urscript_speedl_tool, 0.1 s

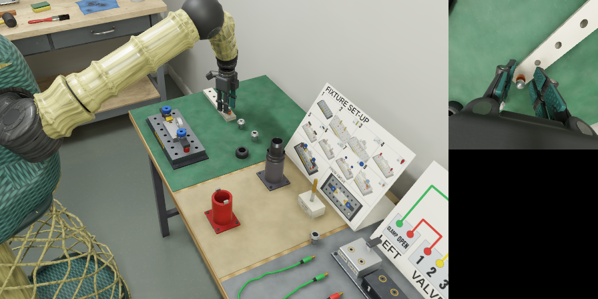R 7 988 1410, -1 100 -1, 56 2 83, 36. Camera 1894, 0 66 75, 100 0 0

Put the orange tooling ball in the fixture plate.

speedl(in_tool([0.002, 0.000, 0.039, 0.00, 0.00, 0.00]), a=5)
rq_move(173)
